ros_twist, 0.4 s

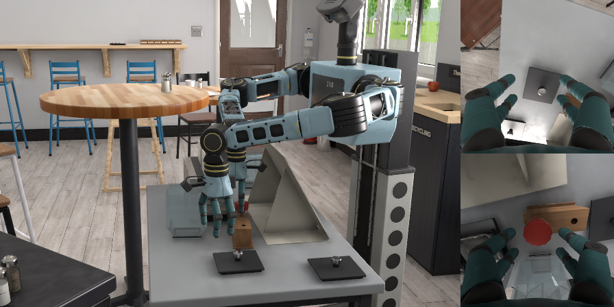R 441 65 102, 0 0 -100, 36 93 0, 64, tips 19 -40 132, 19 40 132, -19 39 131, -19 -40 131. L 563 268 131, 0 1 -100, 7 -100 -1, 66, tips 18 41 131, 19 -41 131, -19 -42 131, -19 41 131. Base. Camera 925 1404 633, -32 -91 -26, -94 33 1

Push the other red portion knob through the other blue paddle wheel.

right_twist: {linear: {x: 0.000, y: 0.000, z: 0.000}, angular: {x: 0.00, y: 0.00, z: 0.00}}
right_gripper: {position: 0.047}
right_thumb: {thumb_x: 0.000, thumb_y: 0.023, thumb_z: 0.000}
right_index: {index_x: 0.000, index_y: -0.021, index_z: 0.002}
right_middle: {middle_x: 0.000, middle_y: 0.031, middle_z: 0.002}
right_ring: {ring_x: 0.000, ring_y: -0.030, ring_z: 0.002}
left_twist: {linear: {x: 0.000, y: 0.000, z: 0.000}, angular: {x: 0.00, y: 0.00, z: 0.00}}
left_gripper: {position: 0.066}
left_thumb: {thumb_x: 0.000, thumb_y: 0.000, thumb_z: 0.000}
left_index: {index_x: 0.000, index_y: 0.000, index_z: 0.000}
left_middle: {middle_x: 0.000, middle_y: 0.000, middle_z: 0.000}
left_ring: {ring_x: 0.000, ring_y: 0.000, ring_z: 0.000}
cmd_vel: {linear: {x: 0.000, y: 0.000}, angular: {z: 0.000}}
